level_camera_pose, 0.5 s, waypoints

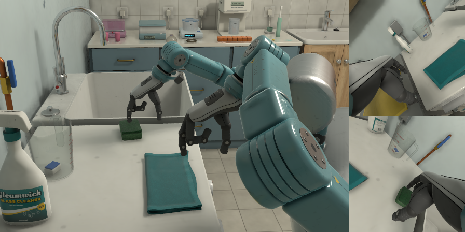R -94 488 1080, 2 100 -1, -99 2 -13, 55, tips 15 -1 125, 15 94 126, 6 44 74. L 63 379 680, -1 100 0, 99 1 12, 47, tips 15 -4 124, 15 -89 126, 6 -44 74. Camera 567, 0 41 91, 100 0 0
R476622520502600499401502487055t500500500i500500500m500500500 L516595420499600500599501512047t500500500i500500500m500500500

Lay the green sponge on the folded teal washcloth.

R466624531501600500401501486055i500499500 L516591418499600500599501512047m500500499
